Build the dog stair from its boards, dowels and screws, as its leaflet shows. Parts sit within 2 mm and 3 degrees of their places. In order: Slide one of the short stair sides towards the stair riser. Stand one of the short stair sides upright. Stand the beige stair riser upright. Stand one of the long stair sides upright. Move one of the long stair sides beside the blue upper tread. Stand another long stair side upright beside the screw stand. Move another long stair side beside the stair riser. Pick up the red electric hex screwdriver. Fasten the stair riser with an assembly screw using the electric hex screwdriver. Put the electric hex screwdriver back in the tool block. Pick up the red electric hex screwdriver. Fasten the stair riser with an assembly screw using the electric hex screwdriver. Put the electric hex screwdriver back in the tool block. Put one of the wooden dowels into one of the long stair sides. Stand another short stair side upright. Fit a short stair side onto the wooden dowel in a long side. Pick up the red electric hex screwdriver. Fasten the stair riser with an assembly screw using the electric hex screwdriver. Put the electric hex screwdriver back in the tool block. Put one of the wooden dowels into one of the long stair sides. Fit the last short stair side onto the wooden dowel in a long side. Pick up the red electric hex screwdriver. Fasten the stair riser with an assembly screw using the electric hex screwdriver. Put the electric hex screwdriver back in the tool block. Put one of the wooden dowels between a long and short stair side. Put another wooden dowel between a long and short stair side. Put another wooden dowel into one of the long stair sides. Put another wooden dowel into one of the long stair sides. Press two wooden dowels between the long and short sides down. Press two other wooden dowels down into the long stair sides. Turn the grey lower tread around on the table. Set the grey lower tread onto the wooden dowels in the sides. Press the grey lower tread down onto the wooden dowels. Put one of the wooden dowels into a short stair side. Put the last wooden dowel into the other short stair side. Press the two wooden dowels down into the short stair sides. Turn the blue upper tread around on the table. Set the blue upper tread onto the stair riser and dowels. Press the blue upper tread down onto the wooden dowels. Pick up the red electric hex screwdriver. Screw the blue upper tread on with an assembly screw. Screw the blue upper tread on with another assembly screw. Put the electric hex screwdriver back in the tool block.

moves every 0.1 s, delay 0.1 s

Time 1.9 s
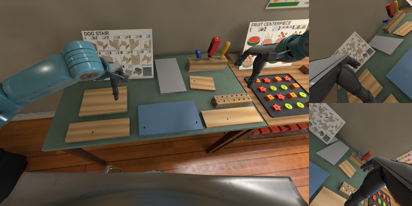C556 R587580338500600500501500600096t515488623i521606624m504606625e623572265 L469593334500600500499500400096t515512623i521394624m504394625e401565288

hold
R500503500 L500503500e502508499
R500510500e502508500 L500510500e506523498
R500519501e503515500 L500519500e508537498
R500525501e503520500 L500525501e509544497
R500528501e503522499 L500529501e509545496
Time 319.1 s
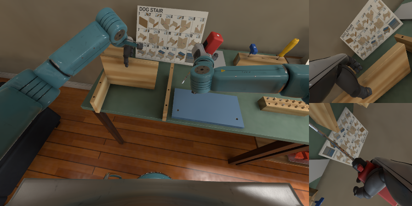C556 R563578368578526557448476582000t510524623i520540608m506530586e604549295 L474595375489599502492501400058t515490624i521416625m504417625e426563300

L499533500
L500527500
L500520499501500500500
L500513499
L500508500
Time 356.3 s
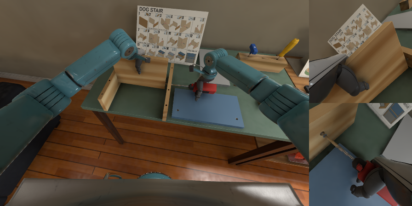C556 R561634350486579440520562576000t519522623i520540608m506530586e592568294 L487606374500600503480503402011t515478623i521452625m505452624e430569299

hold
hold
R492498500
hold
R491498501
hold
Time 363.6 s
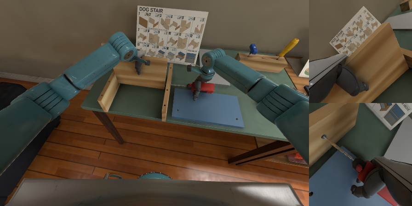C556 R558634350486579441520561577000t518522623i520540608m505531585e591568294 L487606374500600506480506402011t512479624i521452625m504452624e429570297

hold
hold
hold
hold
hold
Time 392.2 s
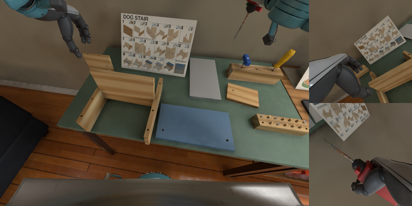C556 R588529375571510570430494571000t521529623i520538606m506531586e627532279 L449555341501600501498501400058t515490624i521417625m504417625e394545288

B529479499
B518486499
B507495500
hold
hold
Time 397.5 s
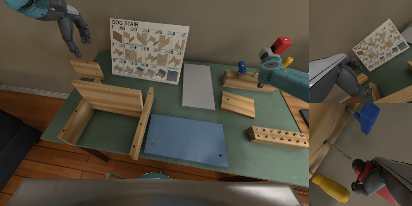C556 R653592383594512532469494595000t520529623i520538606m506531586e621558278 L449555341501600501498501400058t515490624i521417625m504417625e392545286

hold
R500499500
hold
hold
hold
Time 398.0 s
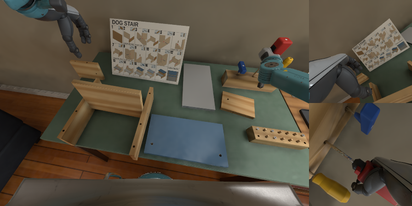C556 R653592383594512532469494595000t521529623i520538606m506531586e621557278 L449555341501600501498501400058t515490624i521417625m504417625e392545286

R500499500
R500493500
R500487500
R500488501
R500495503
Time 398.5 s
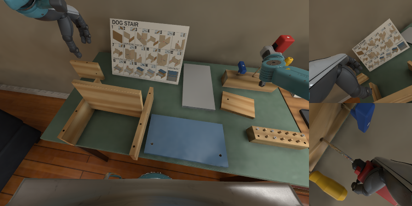C556 R653589383594512532469494595000t521529623i520538606m506531586e622556278 L449555341501600501498501400058t515490624i521417625m504417625e392545286

hold
hold
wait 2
R500502500
R500504500
R499505500
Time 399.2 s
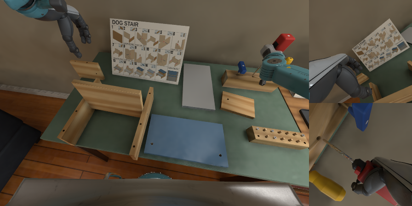C556 R653588384594512532469494595000t521529623i520538606m506531586e621556278 L449555341501600501498501400058t515490624i521417625m504417625e392545286

R500505500
R500506500
R500499500
hold
hold
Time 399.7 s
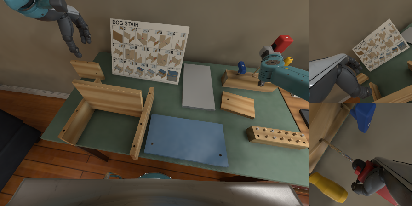C556 R653590384594513532469494595000t521529623i520538606m506531586e621557278 L449555341501600501498501400058t515490624i521417625m504417625e392545286

hold
hold
hold
R500496500
R499494499
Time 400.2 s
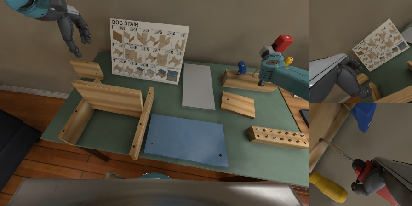C556 R653590384594512532469494595000t521529623i520538606m506531586e621557278 L449555341501600501498501400058t515490624i521417625m504417625e392545286

R499494496
R499497494
hold
hold
hold
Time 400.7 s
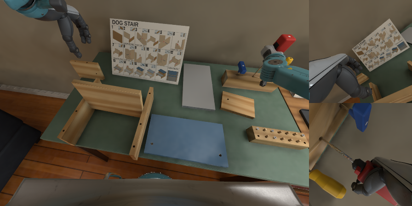C556 R653588382594512532469494595000t521529623i520538606m506531586e622556277 L449555341501600501498501400058t515490624i521417625m504417625e392545286

R500500500
R500502499
R500504499
R499505500
R499506500
R500506500
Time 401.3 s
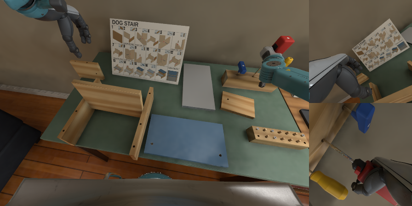C556 R653590382594512532469494595000t521529623i520538606m506531586e622557277 L449555341501600501498501400058t515490624i521417625m504417625e392545286

R501505500
R500506500
R500499500
hold
hold
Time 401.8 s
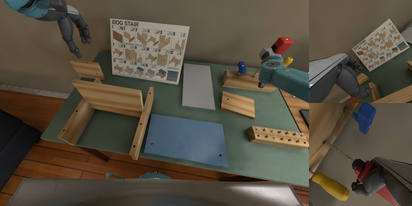C556 R653591382594513532469494595000t521529623i520538606m506531586e622557277 L449555341501600501498501400058t515490624i521417625m504417625e392545286

hold
hold
hold
R500495500
R499490500
R499491500
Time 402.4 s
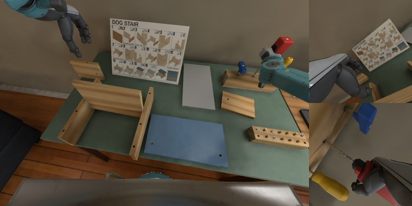C556 R653590382594512532469494595000t521529623i520538606m506531586e622557277 L449555341501600501498501400058t515490624i521417625m504417625e392545286

R498496501
R498499501
hold
hold
R500499500
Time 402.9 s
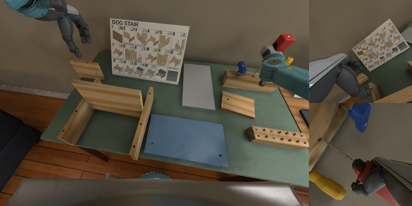C556 R652588383594512532469494595000t521529623i520538606m506531586e622556277 L449555341501600501498501400058t515490624i521417625m504417625e392545286

hold
R500501500
R500503500
R499505500
R499505500
R500505499
R500507499
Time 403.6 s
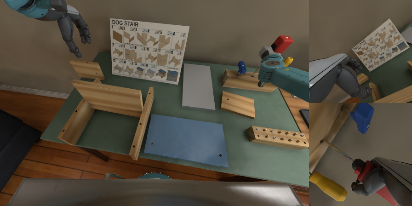C556 R652590383594512532469494595000t521529623i520538606m506531586e621557277 L449555341501600501498501400058t515490624i521417625m504417625e392545286

R500499500
hold
hold
hold
hold
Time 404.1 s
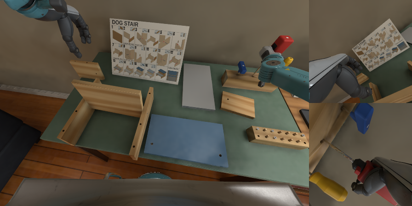C556 R652590383594513532469494595000t521529623i520538606m506531586e622557277 L449555341501600501498501400058t515490624i521417625m504417625e392545286

hold
R500497500
R500494500
R503494501
R506497503
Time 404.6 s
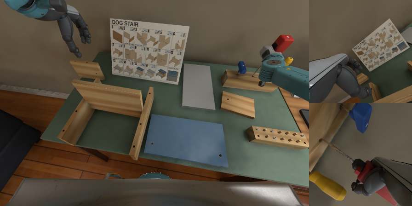C556 R652588383594512532469494595000t521529623i520538606m506531586e622557277 L449555341501600501498501400058t515490624i521417625m504417625e392545286

hold
R502499501
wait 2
R500501500
R500503500
R499505500
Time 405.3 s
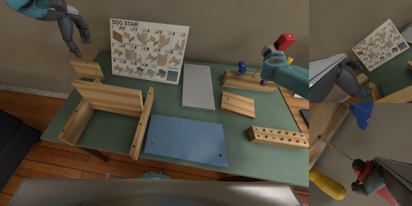C556 R654588384594512532469494595000t521529623i520538606m506531586e621557277 L449555341501600501498501400058t515490624i521417625m504417625e392545286

R499505500
R499505500
R500507500
R500499500
hold
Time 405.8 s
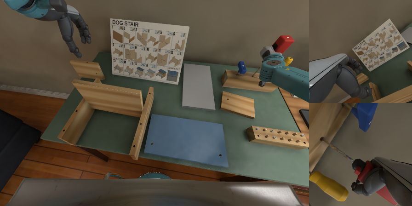C556 R654590384594513532469494595000t520529623i520538606m506531586e621558278 L449555341501600501498501400058t515490624i521417625m504417625e392545286

hold
hold
hold
hold
R500496500
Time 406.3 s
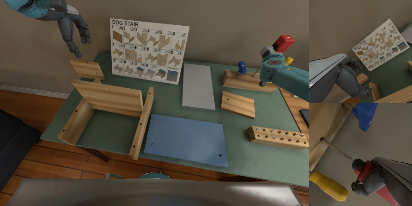C556 R654590384594512532469494595000t521529623i520538606m506531586e621558278 L449555341501600501498501400058t515490624i521417625m504417625e392545286

R499494500
R497494500500500500500
R495497500
R496499500
hold
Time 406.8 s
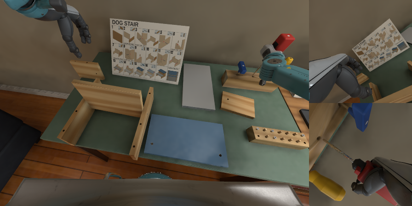C556 R653588384594512532468494595000t521529623i520538606m506531586e621557277 L449555341501600501498501400058t515490624i521417625m504417625e392545286

hold
hold
R500501500
R500503500
R499505500
R499505500
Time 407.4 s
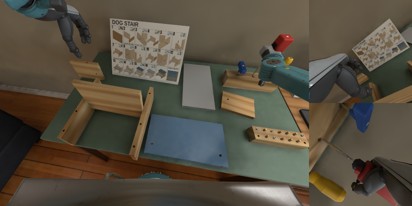C556 R653589384594512532469494595000t521529623i520538606m506531586e621557278 L449555341501600501498501400058t515490624i521417625m504417625e392545286

R500505500
R500499500
hold
hold
hold
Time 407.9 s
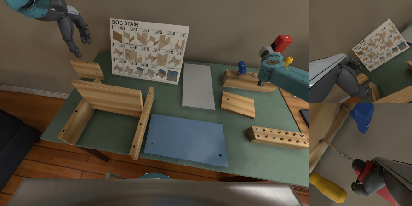C556 R652590384594512532468494595000t521529623i520538606m506531586e621558278 L449555341501600501498501400058t515490624i521417625m504417625e392545286

hold
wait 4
R500501499
R500503499
R500506499
R500508500
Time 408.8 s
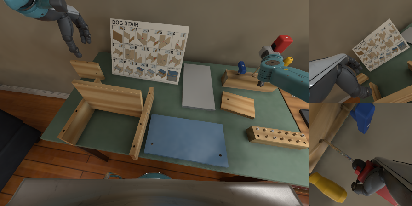C556 R653590384594512532469494595000t521529623i520538606m506531586e621558278 L449555341501600501498501400058t515490624i521417625m504417625e392545286

R500500500
hold
hold
hold
hold
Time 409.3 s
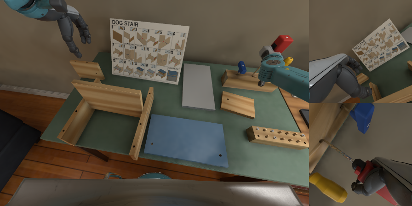C556 R653590384594513532469494595000t521529623i520538606m506531586e621558278 L449555341501600501498501400058t515490624i521417625m504417625e392545286

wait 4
R499502500
R499505500
R500507500
R500500500
hold
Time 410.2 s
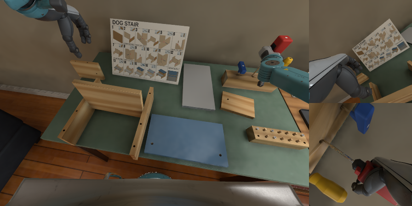C556 R653590384594513532469494595000t520529623i520538606m506531586e621558278 L449555341501600501498501400058t515490624i521417625m504417625e392545286

hold
hold
hold
hold
R500497500
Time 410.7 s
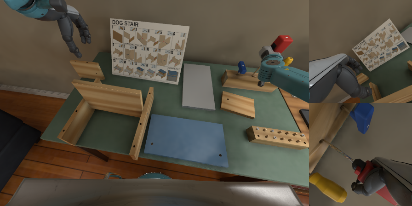C556 R652590384594512532468494595000t520529623i520538606m506531586e621558278 L449555341501600501498501400058t515490624i521417625m504417625e392545286

R500494500
R503494498500500500500
R505496496
R505498497
hold
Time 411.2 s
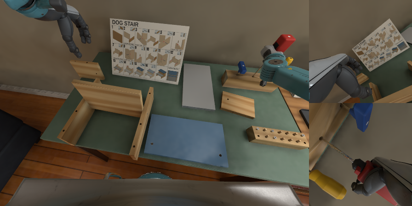C556 R654588383594512532468495595000t521529623i520538606m506531586e622557277 L449555341501600501498501400058t515490624i521417625m504417625e392545286

hold
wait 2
R500502500
R500504500
R500506500
R500505499
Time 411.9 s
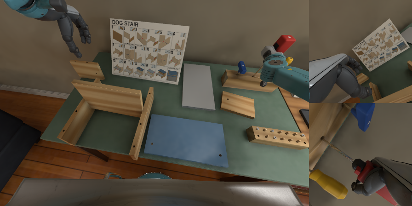C556 R654589383594512532468494595000t521529623i520538606m506531586e622558276 L449555341501600501498501400058t515490624i521417625m504417625e392545286

R499506499
R499506500
R499507500
R500499500
hold
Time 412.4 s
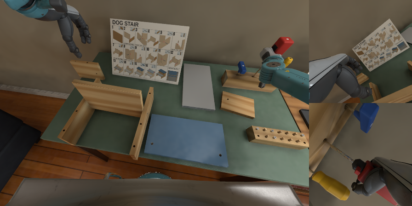C556 R654591383594512532469494595000t520529623i520538606m506531586e621559277 L449555341501600501498501400058t515490624i521417625m504417625e393545286

hold
hold
hold
hold
R500495500
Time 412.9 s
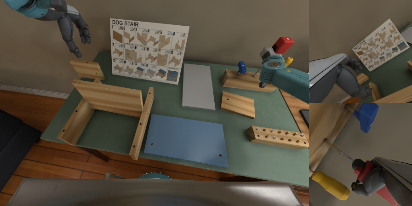C556 R654591383594512532468494595000t521529623i520538606m506531586e622559277 L449555341501600501498501400058t515490624i521417625m504417625e392545286

R499490501
R499491504
R498496507
R498499507
hold
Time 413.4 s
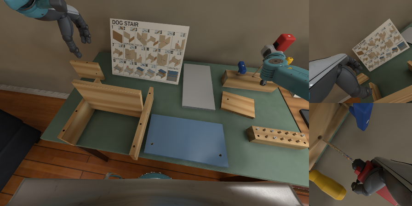C556 R654588384594512532469495595000t521529623i520538606m506531586e621558278 L449555341501600501498501400058t515490624i521417625m504417625e392545286

hold
hold
R500501499
R500503500
R500505500
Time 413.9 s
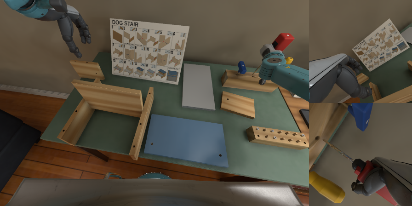C556 R653589385594512532468495595000t521529623i520538606m506531586e620558278 L449555341501600501498501400058t515490624i521417625m504417625e392545286

R499505500
R500506499
R500507500
R500499500
hold
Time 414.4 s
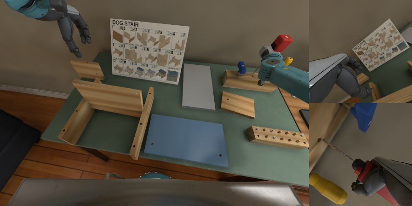C556 R654590385594513532468494595000t520529623i520538606m506531586e620559279 L449555341501600501498501400058t515490624i521417625m504417625e392545286

hold
hold
hold
hold
R500497500
R499494499
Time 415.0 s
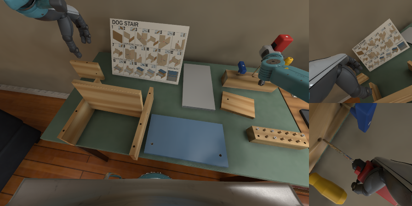C556 R653590385594512532468495595000t521529623i520538606m506531586e620559278 L449555341501600501498501400058t515490624i521417625m504417625e392545286

R499494493
R498497489
R499499491
hold
hold
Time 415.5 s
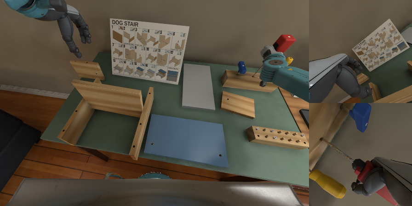C556 R653588382594512532468494595000t521529623i520538606m506531586e623558275 L449555341501600501498501400058t515490624i521417625m504417625e392545286

hold
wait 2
R500502500
R500504500
R500506499
R500505499
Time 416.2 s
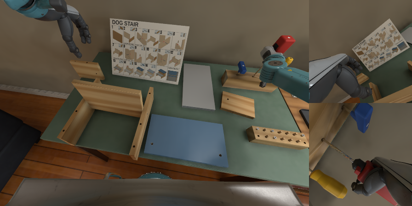C556 R653589382594512532468495595000t521529623i520538606m506531586e622558275 L449555341501600501498501400058t515490624i521417625m504417625e392545286

R500506500
R500499500
hold
hold
hold
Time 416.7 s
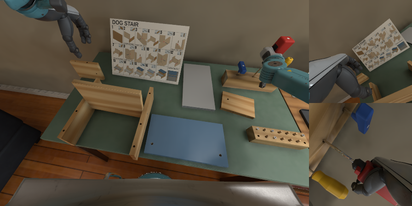C556 R653590382594513532468495595000t521529623i520538606m506531586e622558275 L449555341501600501498501400058t515490624i521417625m504417625e392545286

hold
hold
R500497500
R500494500
R503494503
R505497505
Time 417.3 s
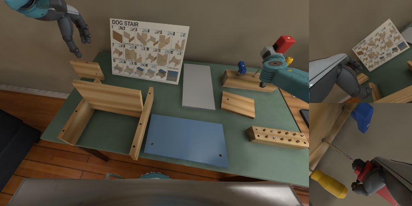C556 R653588382594512532468494595000t521529623i520538606m506531586e622558276 L449555341501600501498501400058t515490624i521417625m504417625e392545286

R504499504
hold
hold
hold
R500501500
R500503500
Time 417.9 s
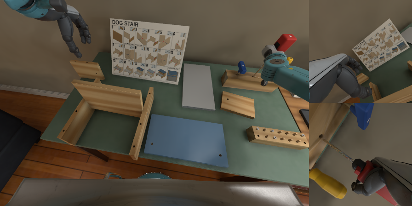C556 R654588383594512532468494595000t521529623i520538606m506531586e622558276 L449555341501600501498501400058t515490624i521417625m504417625e392545286

R499505500
R499505500
R500505500
R500507500
R500499500
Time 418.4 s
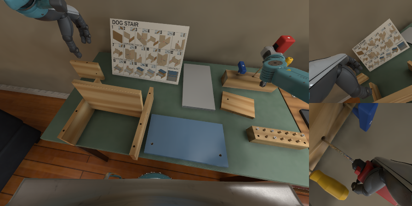C556 R655590383594512532468494595000t520529623i520538606m506531586e621559277 L449555341501600501498501400058t515490624i521417625m504417625e392545286

hold
hold
hold
hold
hold
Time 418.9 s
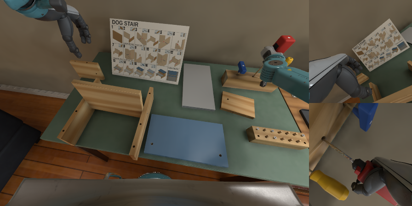C556 R654590383594512532468495595000t521529623i520538606m506531586e621559277 L449555341501600501498501400058t515490624i521417625m504417625e392545286

R500497500
R499494500
R494494501
R490497501
R492499501
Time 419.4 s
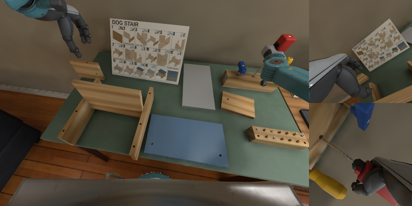C556 R654588383594512532468494595000t521529623i520538606m506531586e622558277 L449555341501600501498501400058t515490624i521417625m504417625e392545286

hold
hold
hold
R499501500
R499503500
R500505500
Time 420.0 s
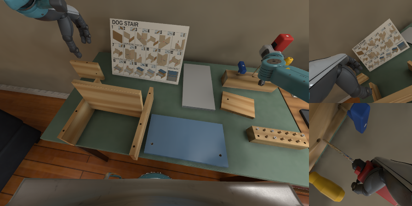C556 R652588384594512532468494595000t521529623i520538606m506531586e621559277 L449555341501600501498501400058t515490624i521417625m504417625e392545286

R500505500
R500505500
R500507499
R500499500
hold
